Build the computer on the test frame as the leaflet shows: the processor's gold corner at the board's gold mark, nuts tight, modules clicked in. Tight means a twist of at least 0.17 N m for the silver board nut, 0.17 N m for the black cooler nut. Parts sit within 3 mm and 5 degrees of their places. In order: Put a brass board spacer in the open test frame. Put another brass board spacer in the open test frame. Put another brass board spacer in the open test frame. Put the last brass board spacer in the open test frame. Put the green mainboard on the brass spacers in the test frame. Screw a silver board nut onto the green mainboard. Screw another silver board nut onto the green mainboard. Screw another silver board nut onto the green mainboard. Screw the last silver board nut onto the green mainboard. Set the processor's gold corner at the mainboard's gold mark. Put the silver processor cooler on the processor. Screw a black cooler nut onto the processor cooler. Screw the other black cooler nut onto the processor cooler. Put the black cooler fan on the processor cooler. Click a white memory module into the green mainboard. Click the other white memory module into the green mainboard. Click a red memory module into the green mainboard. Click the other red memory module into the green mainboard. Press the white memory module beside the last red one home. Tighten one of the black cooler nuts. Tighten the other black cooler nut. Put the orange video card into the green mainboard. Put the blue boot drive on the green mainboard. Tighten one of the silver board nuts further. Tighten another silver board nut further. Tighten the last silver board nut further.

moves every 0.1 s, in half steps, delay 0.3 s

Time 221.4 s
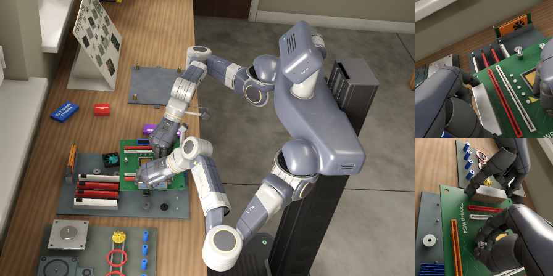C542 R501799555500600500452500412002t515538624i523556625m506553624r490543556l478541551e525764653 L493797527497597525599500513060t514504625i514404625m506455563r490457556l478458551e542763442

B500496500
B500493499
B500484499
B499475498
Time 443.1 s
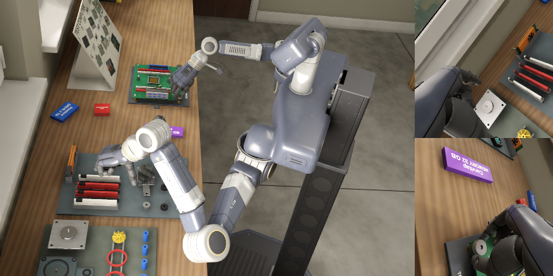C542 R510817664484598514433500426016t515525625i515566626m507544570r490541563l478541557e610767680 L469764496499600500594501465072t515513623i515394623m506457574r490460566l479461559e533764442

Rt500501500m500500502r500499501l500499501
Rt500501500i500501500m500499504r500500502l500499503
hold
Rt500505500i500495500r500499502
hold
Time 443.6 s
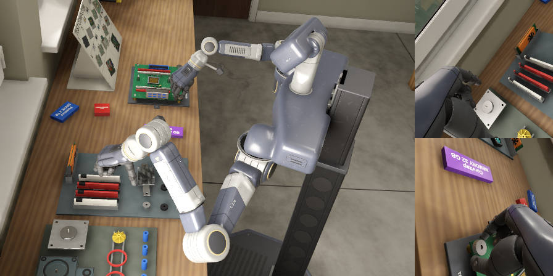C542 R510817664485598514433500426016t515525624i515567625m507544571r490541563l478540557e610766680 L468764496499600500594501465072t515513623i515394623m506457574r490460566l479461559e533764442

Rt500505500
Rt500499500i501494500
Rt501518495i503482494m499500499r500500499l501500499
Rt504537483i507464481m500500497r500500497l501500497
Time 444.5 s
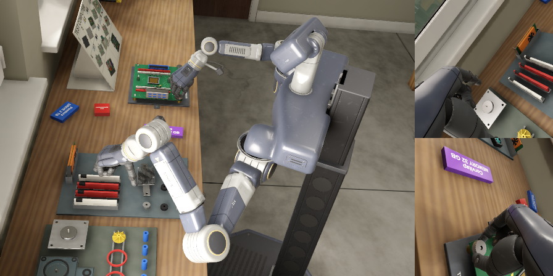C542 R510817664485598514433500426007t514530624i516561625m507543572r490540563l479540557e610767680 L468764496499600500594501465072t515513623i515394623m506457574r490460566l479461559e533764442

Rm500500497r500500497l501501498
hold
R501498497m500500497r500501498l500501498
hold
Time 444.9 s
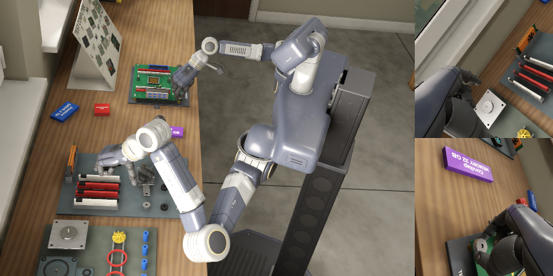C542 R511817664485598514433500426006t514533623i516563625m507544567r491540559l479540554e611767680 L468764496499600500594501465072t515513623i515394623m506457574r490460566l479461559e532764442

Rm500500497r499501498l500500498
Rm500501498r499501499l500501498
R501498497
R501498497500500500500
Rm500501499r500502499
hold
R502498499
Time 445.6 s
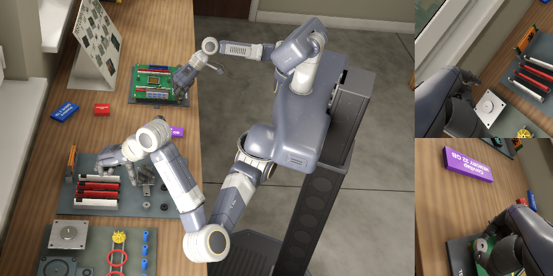C542 R511817664484598513433499426006t514533623i516564625m507544563r490541557l478542551e611767680 L468764496499600500594501465072t515513623i515394623m506457574r490460566l479461559e533764442

hold
R499498498500500500500
hold
R502498499
hold
R501498497500500500500
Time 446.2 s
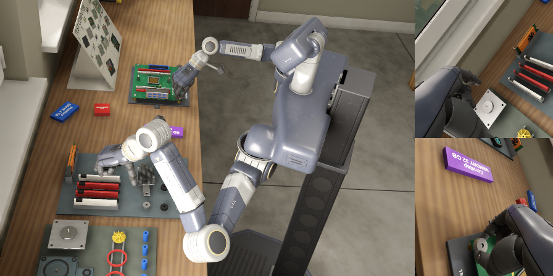C542 R511817664484598513433499426006t514534623i516564625m507545562r490543556l478542551e611767680 L468764496499600500594501465072t515513623i515394623m506457574r490460566l479461559e533764442

hold
R502498499
hold
hold
R501498497501500502500
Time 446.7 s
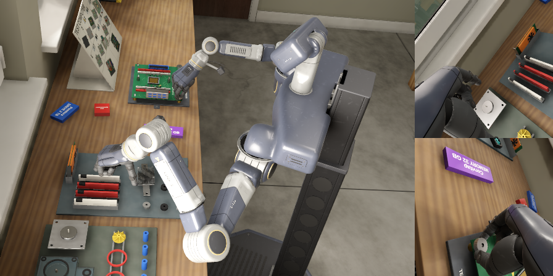C542 R511817664484598512433498426006t514535623i515565625m507545562r490543556l478542551e611768680 L468764496499600500594501465072t515513623i515394623m506457574r490460566l479461559e533764442

hold
R502496499500500500500
hold
hold
hold
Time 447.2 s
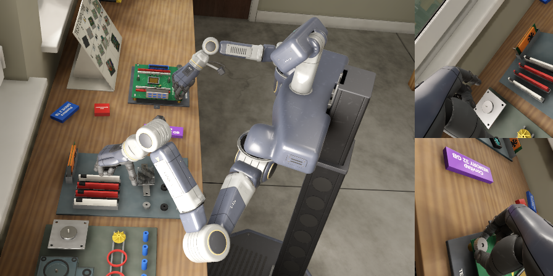C542 R511817664483598512433498425005t514535623i515566625m507545562r490543556l478542551e611768680 L468764496499600500594501465072t515513623i515394623m506457574r490460566l479461559e533764442

R501496497500504500500
R501496497500506500500
R499496498500508500500
R499496498499508503500
R499496498499508503500
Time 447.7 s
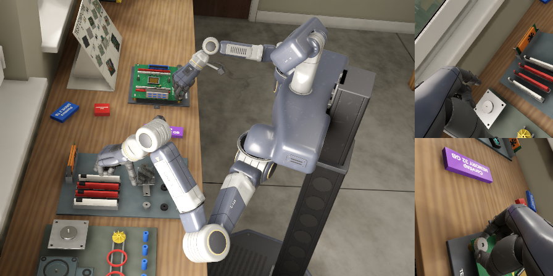C542 R511817664484598512432498427005t513535623i515566625m507545562r490543556l478542551e612768680 L468764496499600500594501465072t515513623i515394623m506457574r490460566l479461559e533764442

R499496498500508500500
R499496498500510500500
R499496498499510503500
R500496500499508503500
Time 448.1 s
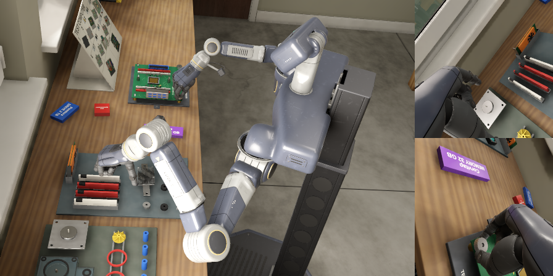C542 R511817664484598512428496431005t512535623i516566625m507545562r490543556l478542551e613768679 L468764496499600500594501465072t515513623i515394623m506457574r490460566l479461559e533764442

R499496498500508500500
R499496498500510500500
R497496499501508502500
R498496501499508503500
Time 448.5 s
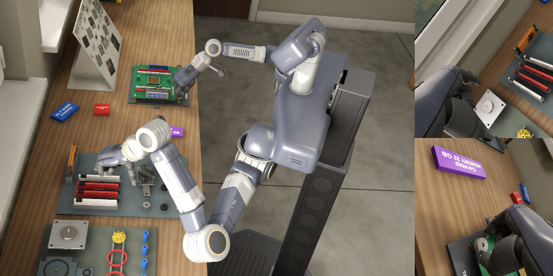C542 R511817664484598512424495435005t511535622i516566625m507545562r490543556l478542551e614768679 L468764496499600500594501465072t515513623i515394623m506457574r490460566l479461559e533764442

R500496500499510503500
R498496501501510502500
R498496501500508500500
R498496501500508500500t515545470
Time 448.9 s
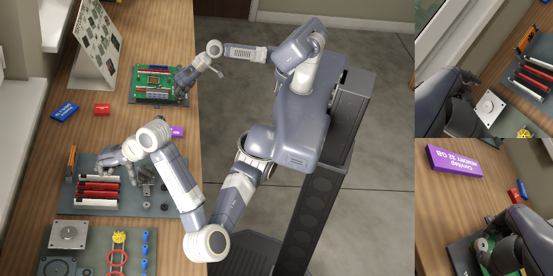C542 R511817664483598512421494440005t510535622i516565625m507545562r490543556l478542551e616769679 L468764496499600500594501465072t515513623i515394623m506457574r490460566l479461559e533764442

R498496501499510503500
R498496501499510503500
R498496501501510502500
R498496501501510502500
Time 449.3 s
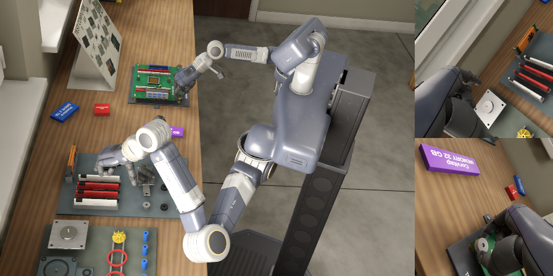C542 R511817664483598512417493444005t510535622i517565625m507545562r490543556l478542551e617769679 L468764496499600500594501465072t515513623i515394623m506457574r490460566l479461559e533764442

hold
R498496501500504500500
R498496501500506500500t517545470i511449467
hold
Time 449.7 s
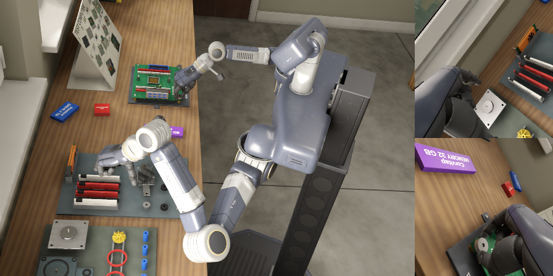C542 R511817664483598512415492448005t509535622i517565625m507545562r490543556l478542551e618769679 L468764496499600500594501465072t515513623i515394623m506457574r490460566l479461559e532764442

R498496501501504502500
R498496501501504502500
R498496501501506502500
Rt518546469
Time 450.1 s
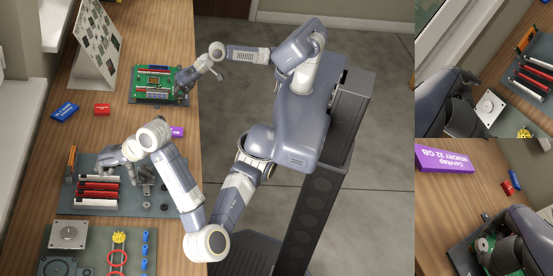C542 R511817664484598512414492450005t509535622i517565625m507545562r490543556l478542551e618768679 L468764496499600500594501465072t515513623i515394623m506457574r490460566l479461559e532764442

R498494504500506500500
hold
R498496501
R502496489498502501500t513543471i513450468
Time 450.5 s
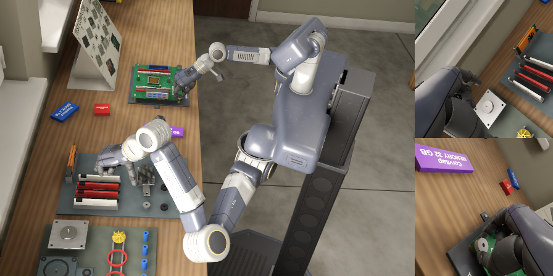C542 R511817664484598512413492452005t510535622i516566625m507545562r490543556l478542551e618768679 L468764496499600500594501465072t515513623i515394623m506457574r490460566l479461559e532764442

R504496488498504501500
R503496491
hold
R503496491498504501500
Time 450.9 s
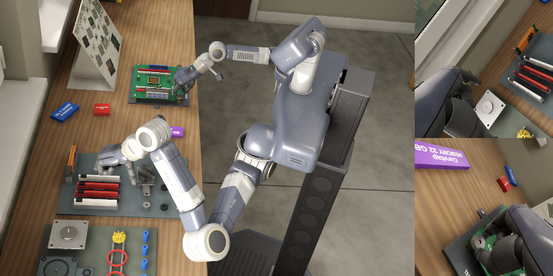C542 R511817666483598513412491454003t515538622i515566625m507545562r490543556l478542551e618768679 L468764496499600499594500465072t515513623i515394623m506457574r490460566l479461559e533764442

hold
hold
R502496492499502498500t511541472
hold
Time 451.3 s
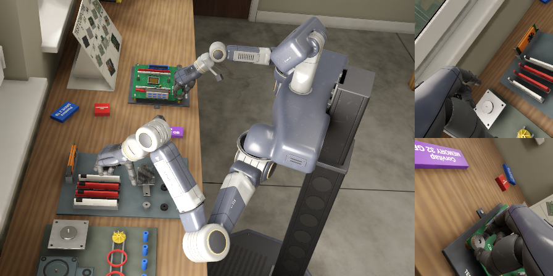C542 R511817666483598513411490456002t515538622i515566625m507545562r490543556l478542551e619768678 L468764496499600500594500465072t515513623i515394623m506457574r490460566l479461559e533764442

hold
Rt510536479i510456477
Rt504515494i503481494
Rt500499500i500501500
Rt501499500i500503500
R503498493t501499500i500504500
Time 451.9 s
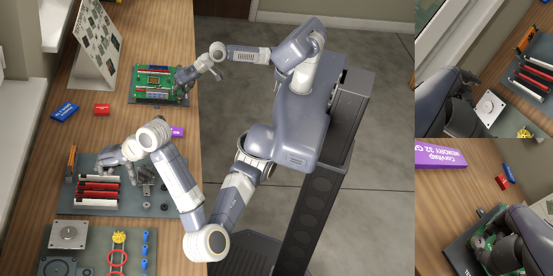C542 R511817666484598513410491456002t515538622i515565625m507545562r490543556l478542551e619768678 L468764496499600500594500465072t515513623i515394623m506457574r490460566l479461559e533764442

Rt501498499i500504500
Rt502485500i500510500m500499505r500499502l500499501
Rt502483501i500507500m500499506r500498506l501498505
Ri500503500m500500506r500499505l500498504
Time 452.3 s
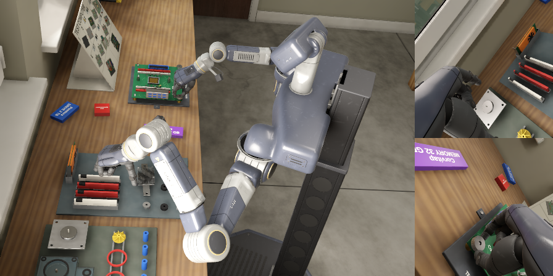C542 R511817665484598513410491457008t513533623i515569625m507545562r490543556l478542551e618768679 L468764496499600500594501465072t515513623i515394623m506457574r490460566l479461559e533764442

Rt500495501m500500506r500499503l501498506
Rt500500501m500500505r500498504l500499504
Rm499499505l501499504
Rt500502500l500500502
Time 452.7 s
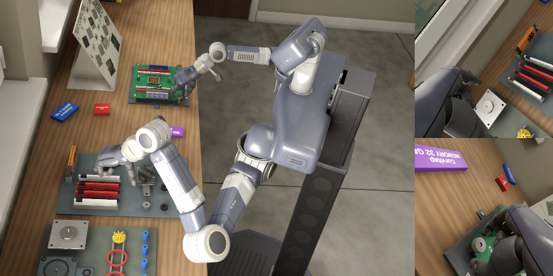C542 R511817665484598513410491457028t515517624i515576625m507544569r490541561l478540555e618768679 L468764496499600500594501465072t515513623i515394623m506457574r490460566l479461559e533764442

Rt500501500r500500502
Rl500500501
Rr500501501
Rr500501501
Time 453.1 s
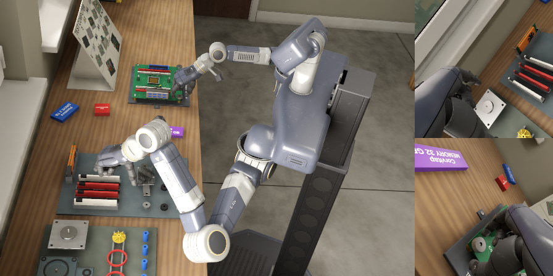C542 R511817665484598513410491457025t515519624i515575625m506543574r490540565l479539560e618768679 L468764496499600500594501465072t515513623i515394623m506457574r490460566l479461559e533764442

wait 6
R503500501502486499500
R502498499503472498500
R502498499505468497500
R502498499507470496500
R502500499505470497500
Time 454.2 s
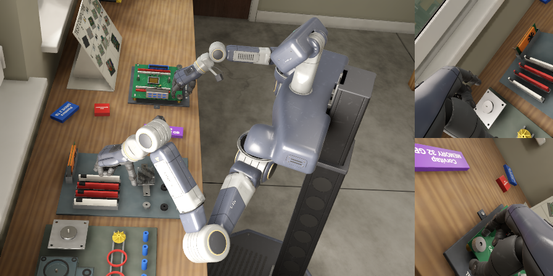C542 R511817665484598512414492450025t515519624i515575625m506543574r490540566l479539560e617769679 L468764496499600500594501465072t515513623i515394623m506457574r490460566l479461559e533764442

R503498501505468497500e476496504
R503500501505468497500
R502498499507470496500
R502500499507470496500
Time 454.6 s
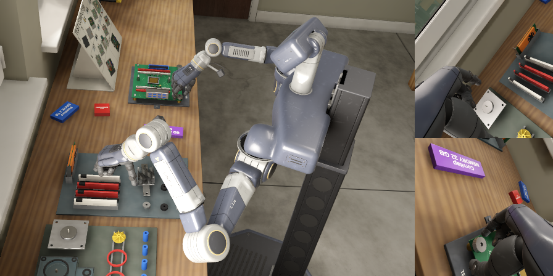C542 R511817665483598512428496431025t515519624i515575625m506543574r490540566l479539560e612769679 L468764496499600500594501465072t515513623i515394623m506457574r490460566l479461559e533764442

R502500499505470497500
R502500499505470497500e469488504
R503498501505472497500
R502498499503482498500
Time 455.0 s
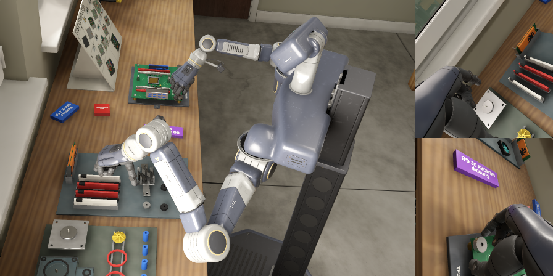C542 R511817665483598513447502415025t515519624i515575625m506543574r490540566l479539560e606768680 L468764496499600500594501465072t515513623i515394623m506457574r490460566l479461559e533764442

hold
hold
hold
Rt500505500i500496500
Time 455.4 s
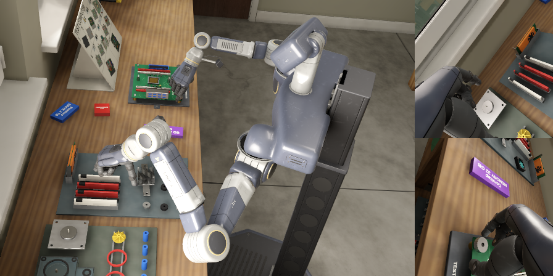C542 R511817664483598513462505408025t515519624i515575625m506543574r490540566l479539560e602767680 L468764496499600500594501465072t515513623i515394623m506457574r490460566l479461559e533764442

hold
Rt500505500i500496500
Rt500504500i500496500
Rt500504500i500496500
Rt500504500i500496500
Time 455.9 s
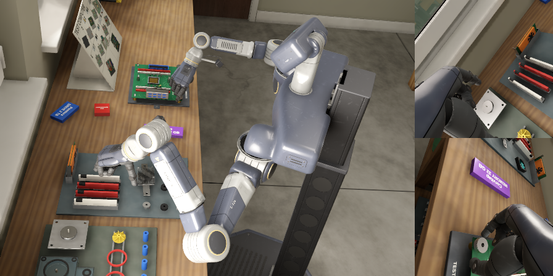C542 R511817665483598513462505408020t515523624i515572625m506543574r490540566l479539560e602767680 L468764496499600500594501465072t515513623i515394623m506457574r490460566l479461559e533764442

Rt500504500i500496500
Rt500504500i500495500
Rt500505500i499500500
Ri500501500
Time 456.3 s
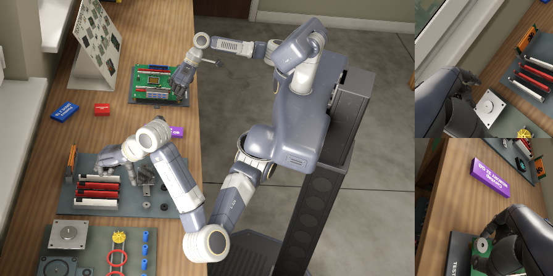C542 R511817665483598513462505408014t515527625i515569625m506543574r490540566l479539560e602767680 L468764496499600500594501465072t515513623i515394623m506457574r490460566l479461559e533764442

Rt500504500
Rt499505500
hold
Rt501519493i502479494m500500499r500500499l500500499
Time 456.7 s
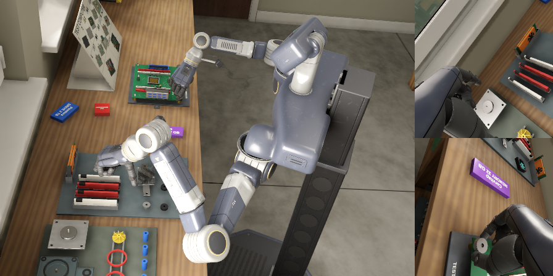C542 R511817665483598513462505408009t516532625i515569626m506544574r490540566l479539560e602767680 L468764496499600500594501465072t515513623i515394623m506457574r490460566l479461559e533764442

Rt505537480i507461482m501500497r500500497l501500497
Rt508548466i510450468
Rm500500497r500500497
Rt507548467i511451468m500500497r500500497l501500497
Rt507546468i511450469m500500497
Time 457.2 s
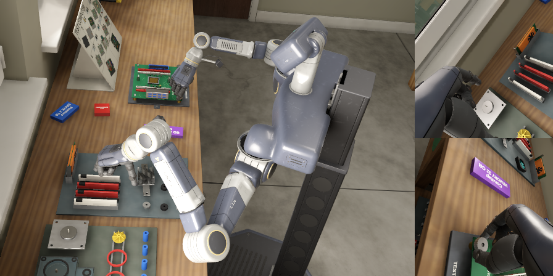C542 R511817665483598513462505408004t516536624i515567625m507544572r490540564l479539558e603767680 L468764496499600500594501465072t515513623i515394623m506457574r490460566l479461559e533764442

R501496494m500500497r500500497
Rm500500497r500500497l500500498
R501496497
Rm500500497r500501497l500501498
hold
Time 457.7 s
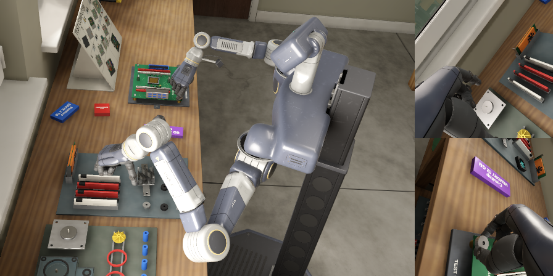C542 R511817665483598513462505408003t517539623i515569624m507544568r490540560l479539555e603767680 L468764496499600500594501465072t515513623i515394623m506457574r490460566l479461559e533764442

hold
Rm500501498r499501499l500501499
hold
R501496497
Rr500502499l500501499
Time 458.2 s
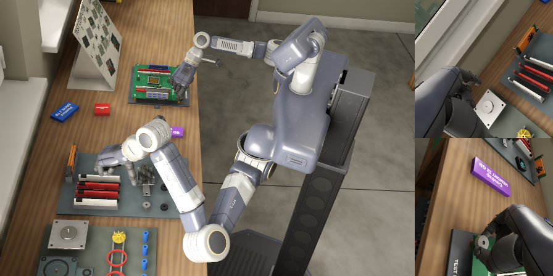C542 R511817666483598512462505408003t517539623i515570624m507545563r490541557l479541552e603767680 L468764496499600500594501465072t515513623i515394623m506457574r490460566l479461559e533764442

hold
hold
hold
R501496497500500500500
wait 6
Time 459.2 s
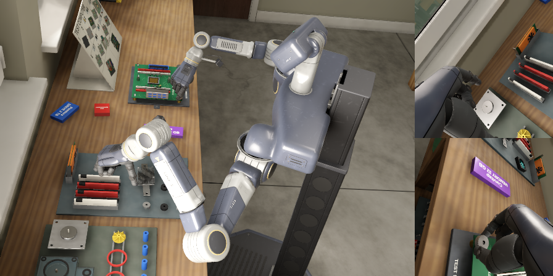C542 R511817666483598512462505408003t517540623i514570624m507545563r490543556l478542551e603767680 L468764496499600500594501465072t515513623i515394623m506457574r490460566l479461559e533764442

R501496497500504500500
R501496497498508501500
R501496497499508503500
R501496497501508502500
R501496497500508500500
R501496497498508501500
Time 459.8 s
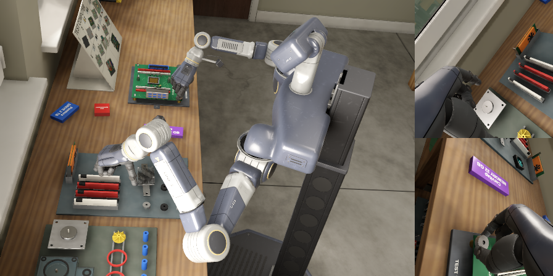C542 R511817666483598512458504409003t516540623i515570624m507545563r490543556l478542551e604767680 L468764496499600500594501465072t515513623i515394623m506457574r490460566l479461559e533764442

R501496497499508503500
R499496498499508503500
R499496498500508500500
R499496498500510500500
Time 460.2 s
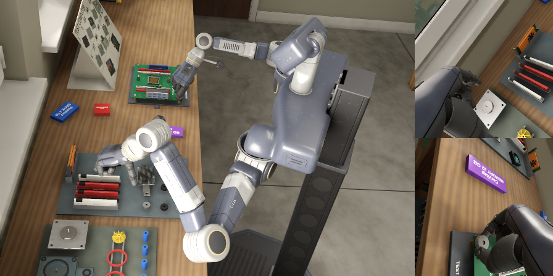C542 R511817666483598512453503412003t515540623i515570624m507545563r490543556l478542551e605768680 L468764496499600500594501465072t515513623i515394623m506457574r490460566l479461559e533764442

R499496498499510503500
R499496498499508503500
R499496498499508503500
R497496499501508502500
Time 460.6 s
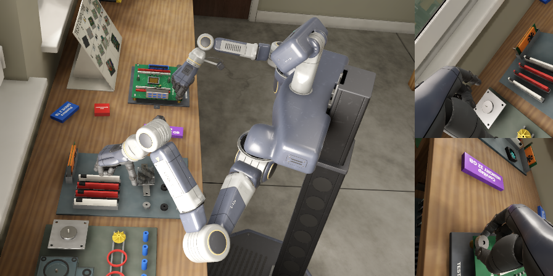C542 R512817665484598512448502415003t514540623i515570624m507545563r490543556l478542551e607769680 L468764496499600500594501465072t515513623i515394623m506457574r490460566l479461559e533764442

R497496499500510500500
R497496499498510501500
R497496499499508503500t511544469i510448470
R497496499501508502500
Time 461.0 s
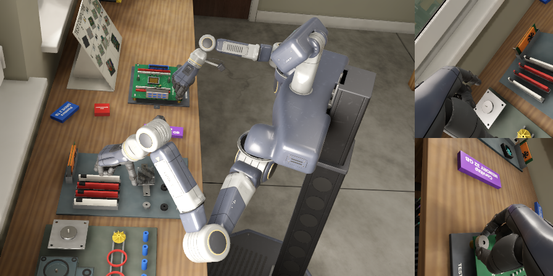C542 R512817665484598512444501417003t513540622i516570624m507545563r490543556l478542551e608769680 L468764496499600500594501465072t515513623i515394623m506457574r490460566l479461559e533764442

R497496499501506502500
R497496499501504502500t513544468
R497496499501504502500
R497496499501504502500
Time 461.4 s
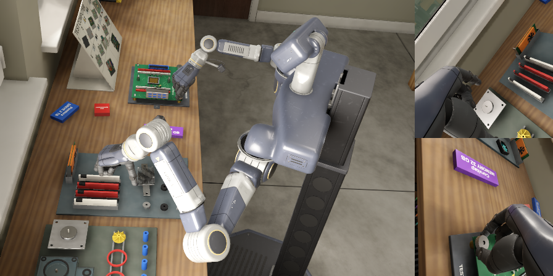C542 R512817665484598512440500420003t513540622i516570624m507545563r490543556l478542551e609770679 L468764496499600500594501465072t515513623i515394623m506457574r490460566l479461559e532764442

R497496499501504502500
R497496499501506502500
hold
R497496499500504500500
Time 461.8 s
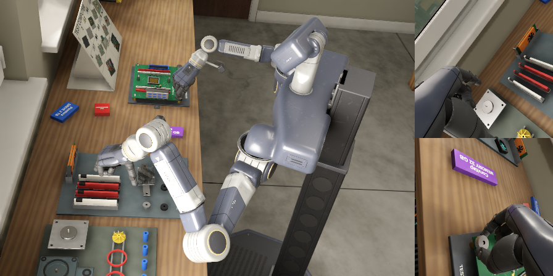C542 R512817665483598512439499421003t513540623i516570624m507545563r490543556l478542551e610770679 L468764496499600500594501465072t515513623i515394623m506457574r490460566l479461559e532764442

R497496499500504500500
R497496499501506502500t514544467i510449470
hold
R497496499501504502500
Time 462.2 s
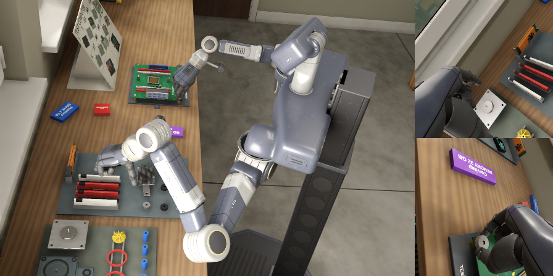C542 R512817665484598511437499422003t513540623i516570624m507545563r490543556l478542551e610770679 L468764496499600500594501465072t515513623i515394623m506457574r490460566l479461559e532764442

hold
R498496501500506500500
hold
R498496501501506502500
